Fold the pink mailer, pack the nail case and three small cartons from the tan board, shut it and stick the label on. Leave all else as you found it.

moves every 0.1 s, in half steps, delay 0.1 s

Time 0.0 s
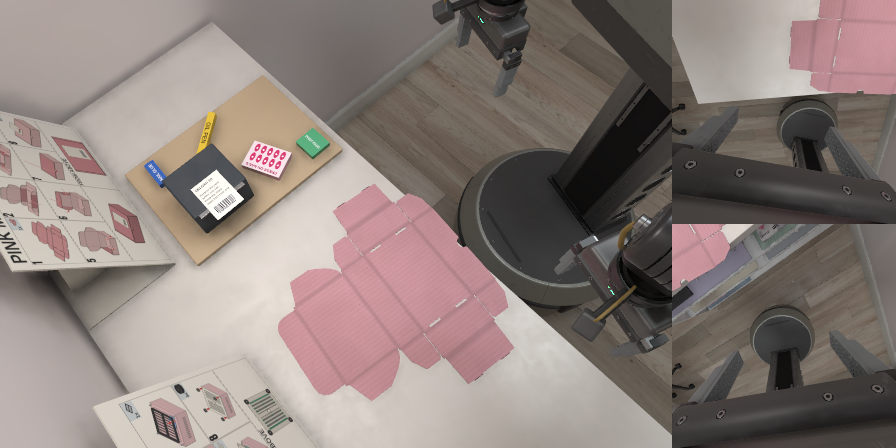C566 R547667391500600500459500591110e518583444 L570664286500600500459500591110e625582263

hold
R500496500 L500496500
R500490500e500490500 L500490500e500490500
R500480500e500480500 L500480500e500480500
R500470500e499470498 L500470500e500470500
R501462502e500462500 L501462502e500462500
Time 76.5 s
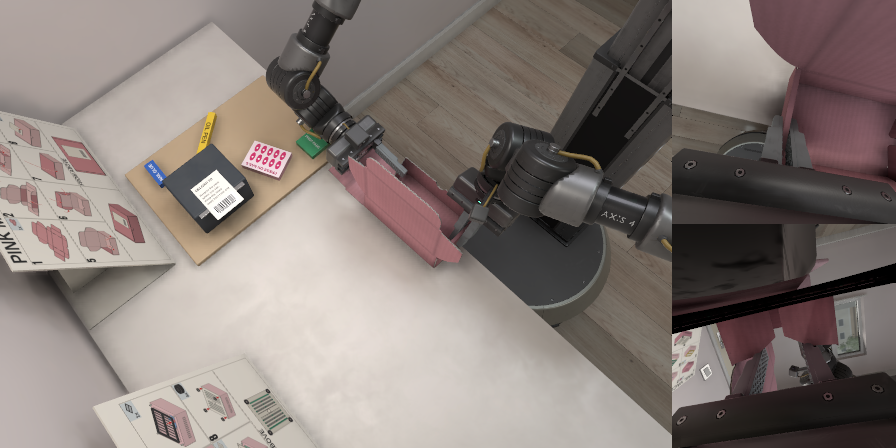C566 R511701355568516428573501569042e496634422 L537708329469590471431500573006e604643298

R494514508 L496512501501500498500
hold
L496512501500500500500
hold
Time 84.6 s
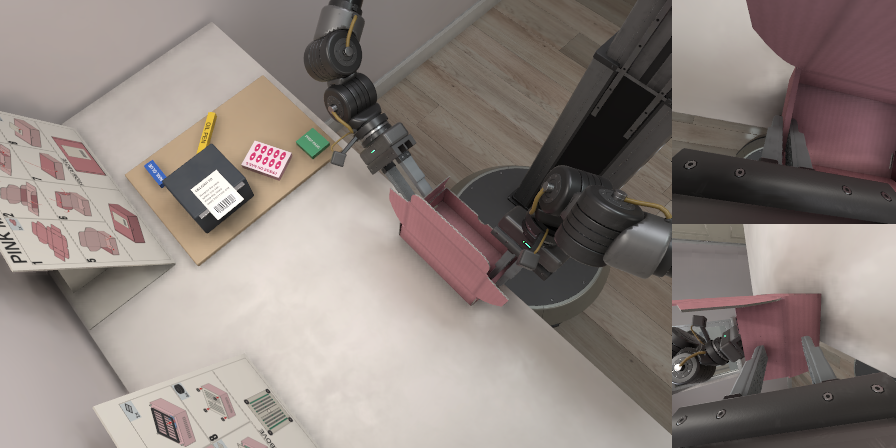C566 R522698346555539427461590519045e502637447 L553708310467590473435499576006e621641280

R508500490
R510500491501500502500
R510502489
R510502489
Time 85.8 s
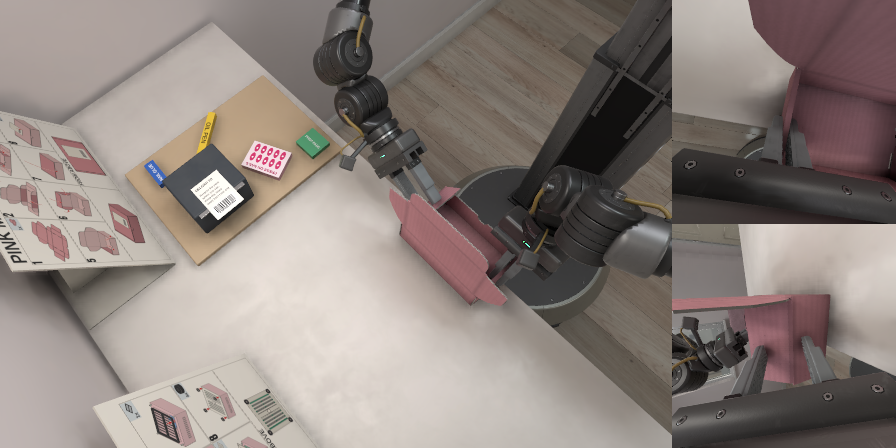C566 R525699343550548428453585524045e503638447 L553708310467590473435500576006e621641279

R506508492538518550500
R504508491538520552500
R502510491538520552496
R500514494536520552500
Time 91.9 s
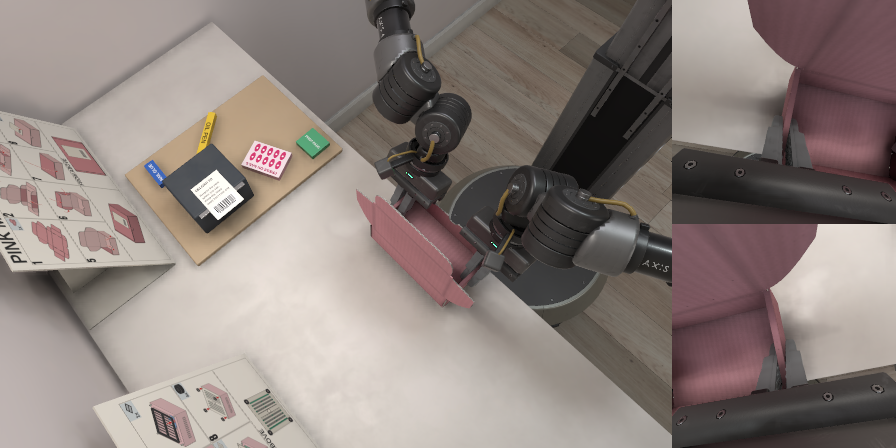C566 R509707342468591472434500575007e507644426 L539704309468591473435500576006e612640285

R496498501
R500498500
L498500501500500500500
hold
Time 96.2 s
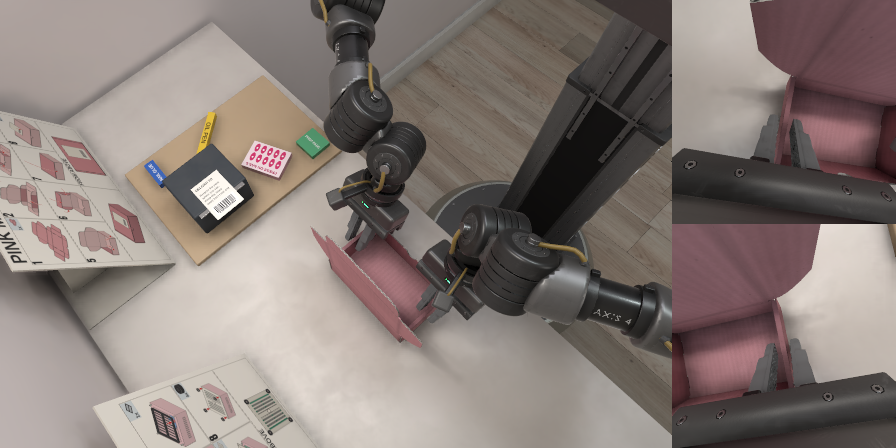C566 R491700328468590471434501575017e495646412 L521698293464590475440498580017e597640269

R483458515486500508500e451468544 L505464478500528506500
R479484522482498509500e402426569 L505480480500526506500
R478492526479498506500 L502486485500524506500
R477492529477498506517 L504486484500524506500
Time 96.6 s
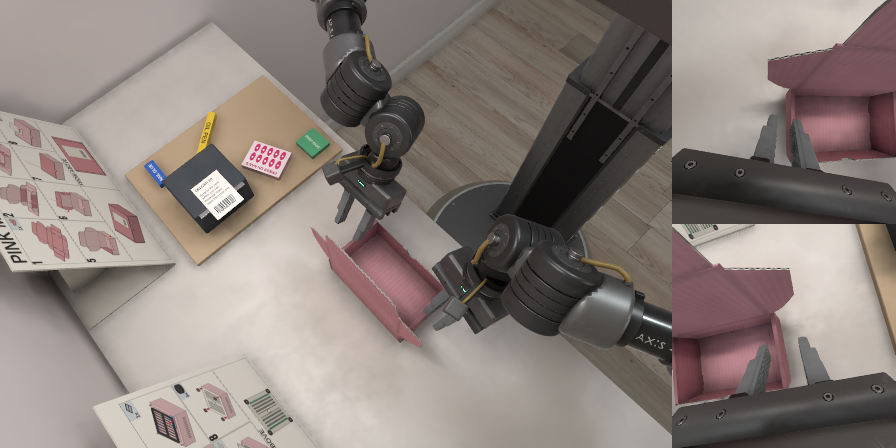C566 R488695331464585462433505574036e487640419 L522693289457588481454497589017e600635261

R474496534477498506500 L506484482500528508500
R465500540477496508500e466450561 L510484477500530508500
R463500541477494508500e495474567 L510482477501532510500
R453502549482490509514e500474572 L510480475499538511500
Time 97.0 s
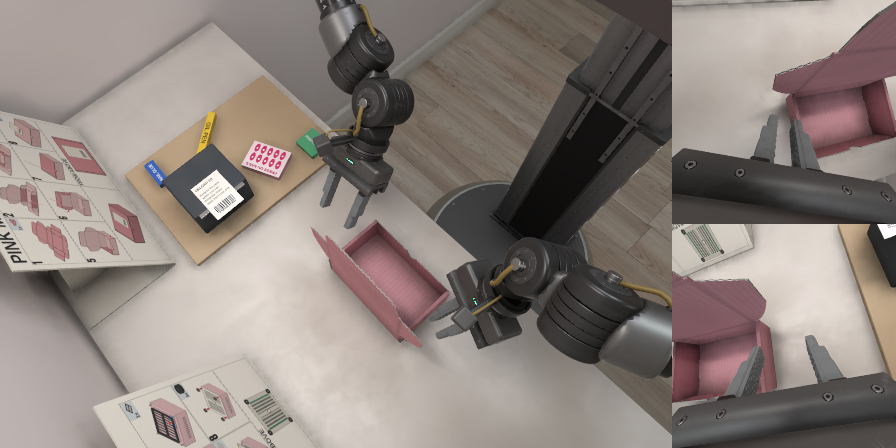C566 R483694337462577449432514572053e475626431 L523690286449586489472495596017e608629251

R440504563488486509500e493458574 L511476470499546513500
R432506572496480509511e483440571 L510470466499554513503
R430508572504476507500e479432561 L509468464499556513500
R428508573512476505509e476428552 L509462463497558511500
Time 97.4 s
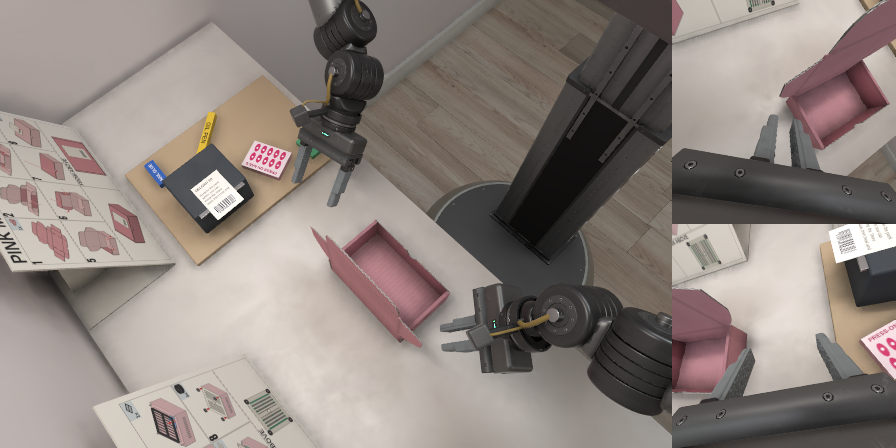C566 R471695350463571440423513563078e473619445 L525685280442581507505495600019e618622241

R430510572517476502500 L506460467495558505500
R428508573519474501510 L499452473494558500500
R427510575521474503500 L493446479492556494500
R433510569519476503505 L484438486488554487503
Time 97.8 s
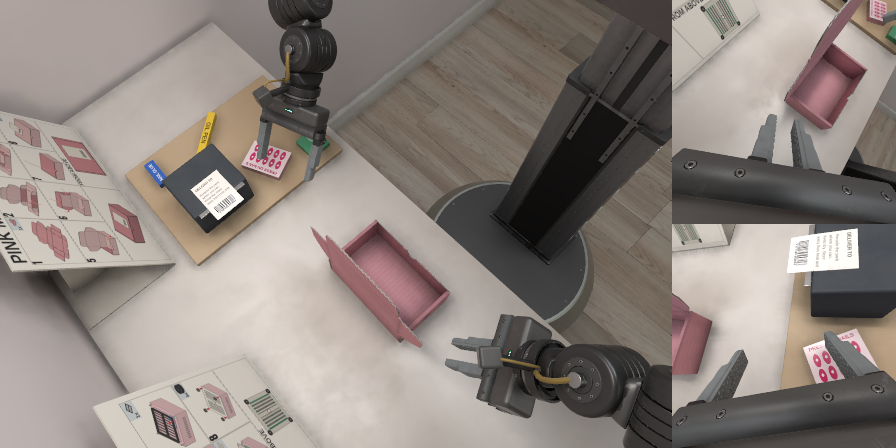C566 R455697367473578443412504547097e469602456 L526675273448581529548499588020e619607233

R450506552515482502500 L477432492482552480500e401412485
R467504533508488500500 L476432494482546480500e395412494
R485502514504494499500 L480446495485534481500
R497500505 L489466497490522486500
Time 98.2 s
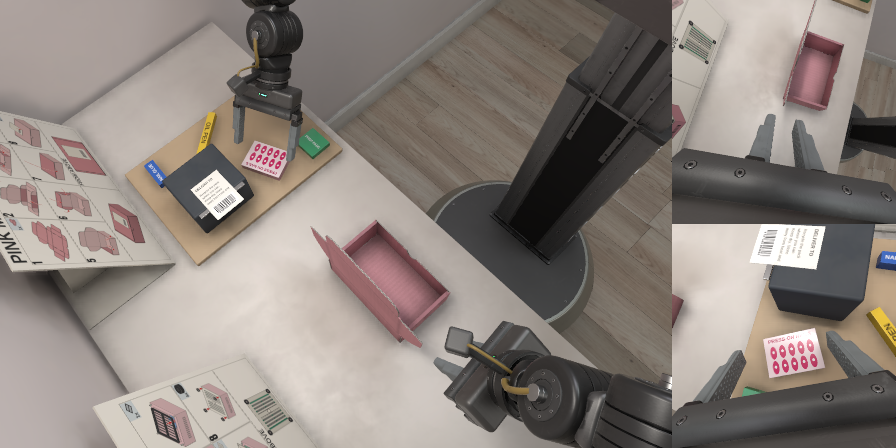C566 R447698375478582447408501539102e468598458 L521662271468589532572501569023e601592231

L498484499
hold
L502500499
hold
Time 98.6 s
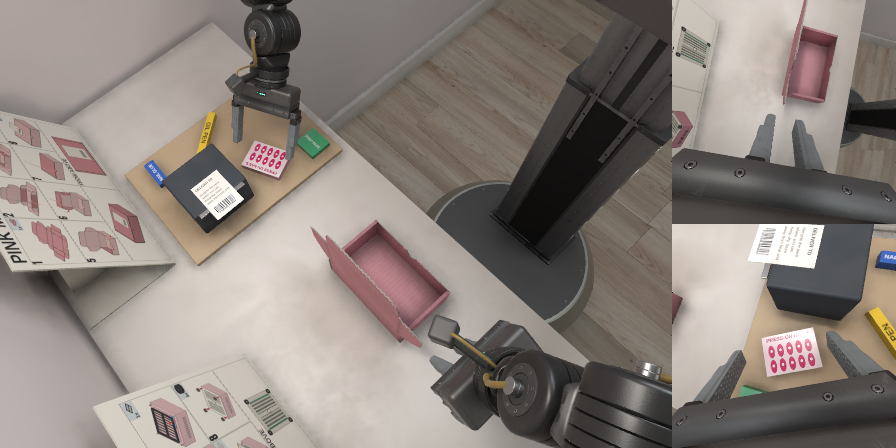C566 R448698375478582447408501539102e468598458 L521660271473591532575500566023e598589232

hold
hold
hold
L501500502
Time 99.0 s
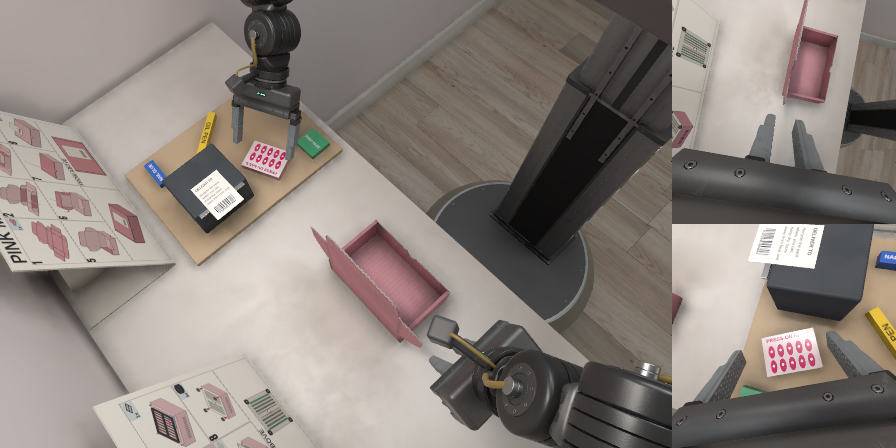C566 R448698375478582447408501539102e468598458 L521660271473591532575500566023e598589232

hold
hold
hold
R497524505501504502497
R495544505501508502500 L500500500
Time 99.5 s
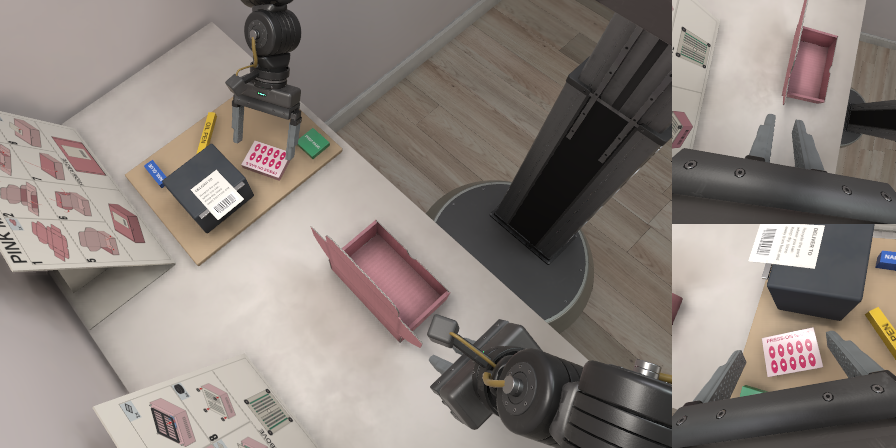C566 R448698375478582447408501539102e468598458 L521660271472591532575500566023e597589232

R497552505500508500500
R499542502
R499532502
R500522500e498512486 L500500500
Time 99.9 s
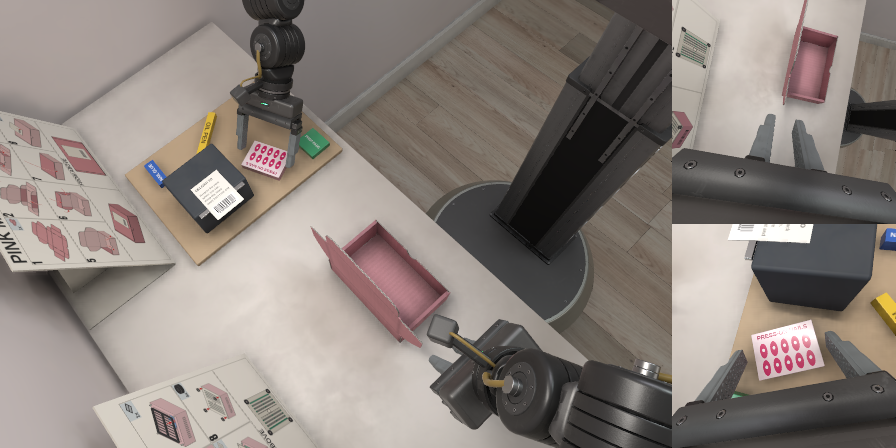C566 R447707375476582448409500542099e469605455 L521660271473591532575500566023e597589232

R500512500
hold
hold
R502498499500500500497
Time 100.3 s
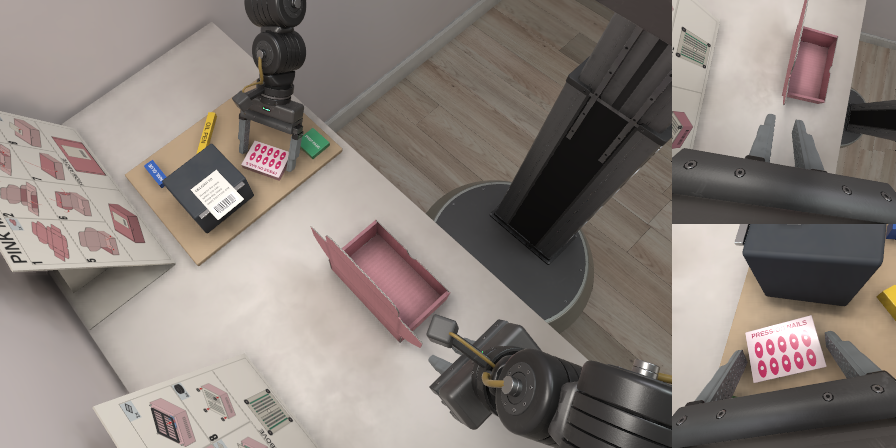C566 R447710376476582448409500542099e469605453 L521660271473591532575500566023e597589232

hold
hold
R500500500500500500497
hold
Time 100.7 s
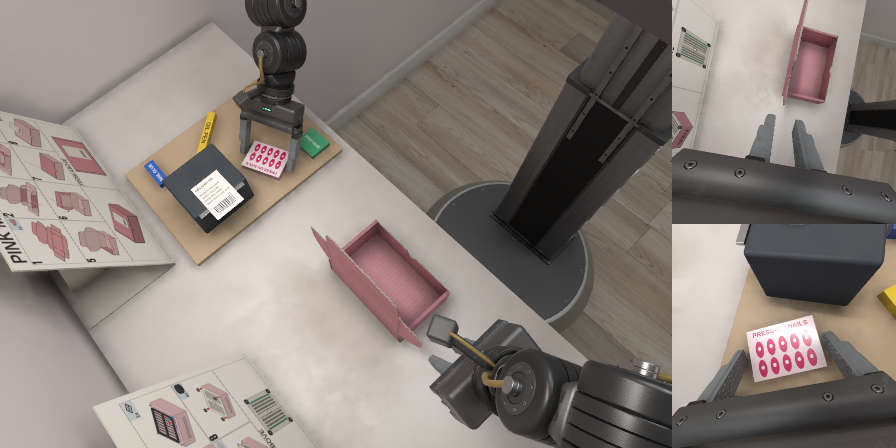C566 R447710375476582448409500543093e469605453 L521660271472591532575500566023e597589232

R500500500500500500497
hold
R500500500500500500497
hold
